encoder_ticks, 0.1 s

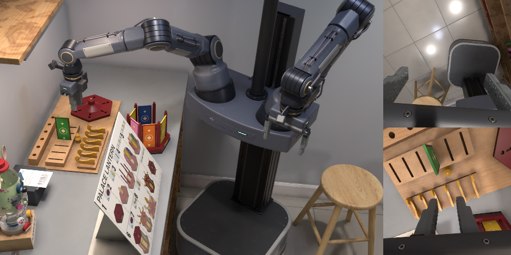R joints -9 59 -80 75 48 72 15, 492 -474 193, 0 0 -100, -97 -24 0, 26. L joints 2 -1 0 114 -22 67 6, 344 284 310, 0 0 -100, 0 -100 0, 110. Torso joints 585. Base. Camera 1508 696 1292, -66 -43 -62, -58 82 5
1940,2724,1135,2899,2599,2867,2221,26,2067,2039,2043,3347,1801,2814,2122,110,585,0,0,2048

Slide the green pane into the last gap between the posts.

2023,2743,1181,2795,2592,2883,2147,26,2067,2040,2043,3347,1800,2814,2122,110,585,0,0,2048
